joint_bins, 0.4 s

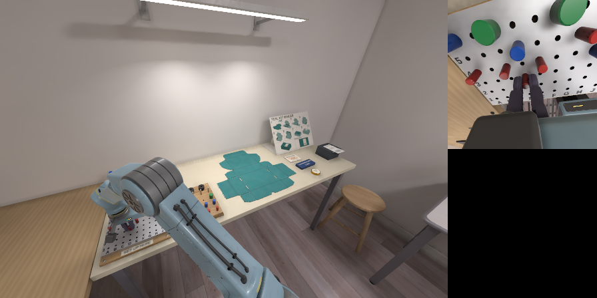R joints -37 42 0 85 -16 61 21, 524 350 22, 0 0 -100, 0 -100 0, 10. Torso joints 419. Camera 22 146 610, 79 -36 -50, -42 -91 0

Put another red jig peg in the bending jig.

128 128 128 128 128 128 128 89 128
